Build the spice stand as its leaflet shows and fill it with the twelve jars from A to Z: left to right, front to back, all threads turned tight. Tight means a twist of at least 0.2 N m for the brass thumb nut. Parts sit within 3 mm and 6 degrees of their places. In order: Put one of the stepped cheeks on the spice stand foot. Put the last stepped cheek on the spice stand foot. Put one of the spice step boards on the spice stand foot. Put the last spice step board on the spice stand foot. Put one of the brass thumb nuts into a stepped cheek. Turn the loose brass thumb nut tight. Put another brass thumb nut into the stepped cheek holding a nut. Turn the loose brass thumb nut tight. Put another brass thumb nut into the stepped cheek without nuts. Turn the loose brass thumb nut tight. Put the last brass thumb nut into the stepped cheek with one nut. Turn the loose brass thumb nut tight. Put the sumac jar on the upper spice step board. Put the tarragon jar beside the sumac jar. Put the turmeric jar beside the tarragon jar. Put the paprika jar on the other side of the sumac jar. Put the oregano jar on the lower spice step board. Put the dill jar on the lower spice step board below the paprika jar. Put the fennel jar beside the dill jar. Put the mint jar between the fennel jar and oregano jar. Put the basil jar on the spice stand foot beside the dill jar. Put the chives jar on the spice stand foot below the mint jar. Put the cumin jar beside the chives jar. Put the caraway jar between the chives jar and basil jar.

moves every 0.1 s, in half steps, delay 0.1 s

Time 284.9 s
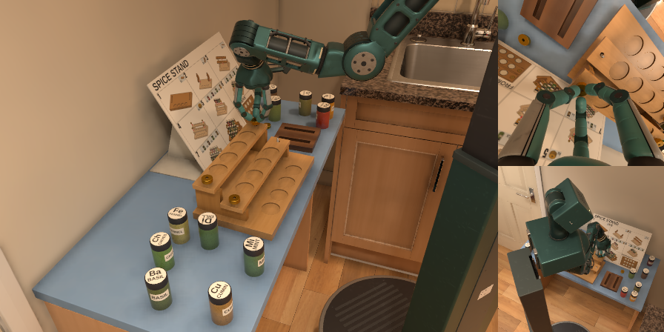C535 R498636505500600500484500401012t500489653i514508653m487508652e561587479

R504498502500382500500
R502500501500382500500t500501500
R499502502500390500500
R498510504499430502500
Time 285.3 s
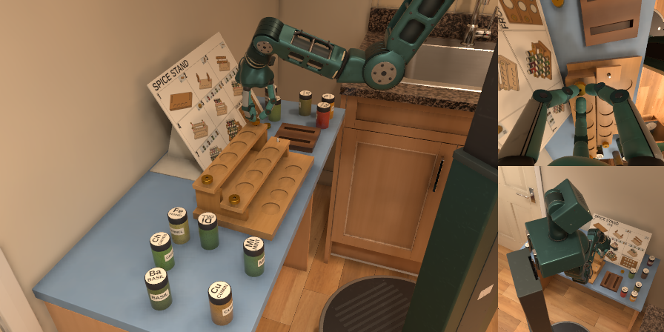C535 R499635505501600500568500427013t500488652i514508653m487508652e574594480

R499518502499480502500
R503516499500542500500
R503510497500588500500t500499501
R503510499501614498500t500499502
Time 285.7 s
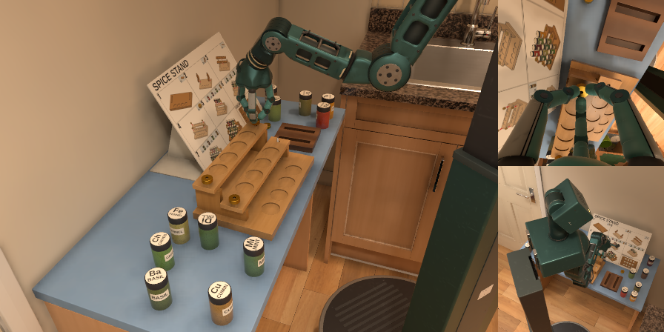C535 R498637506500600500575500434012t500488652i515508653m487507652e574594480

R501510498499620497500
R501510498499622497500
R503510499501614498500
R503502499502574496500t500498501
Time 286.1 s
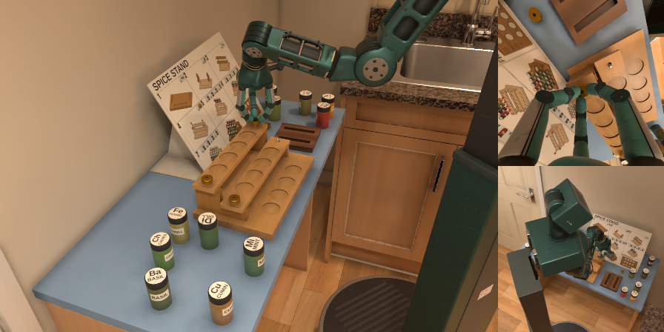C535 R498637506499600500494500400012t500490652i516509654m487508652e561587479

R503494499499524497500
R501492498499462497500
R502494501500414500500
R504498500500388500500
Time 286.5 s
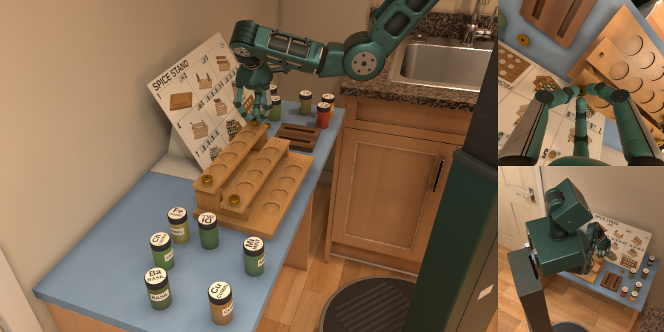C535 R498636505500600500493500400013t500488653i515509653m487508652e563589479

R504498502500384500500
R502498501500382500500
R499502502500390500500
R499510502501430503500
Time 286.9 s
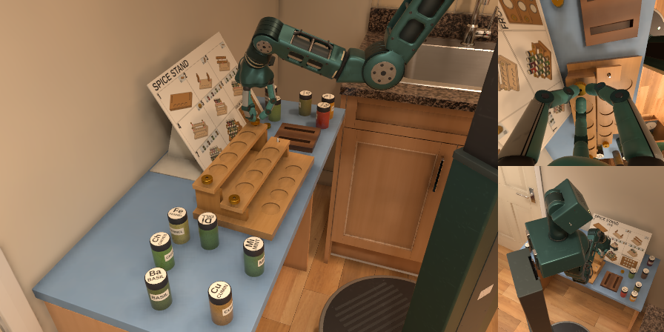C535 R499635505501600500568499427013t500488653i515509653m487508652e574593480

R499518502501480503500
R502514501500542500500
R505512498499588497500t500498501
R503512497499614497500
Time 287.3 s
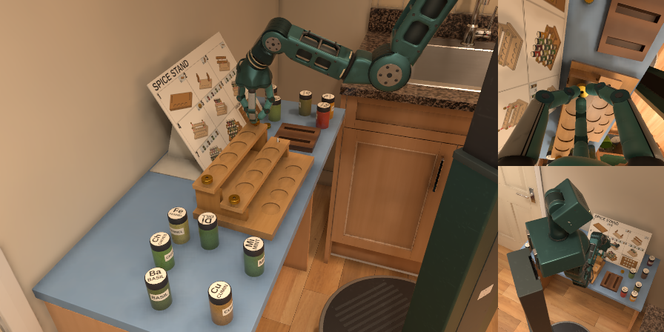C535 R498637506499600500575501434012t500489652i515509653m486508652e574594480

R503512499499620497500
R503512499499622497500t500499501
R504510500501614498500
R503500499502576496500
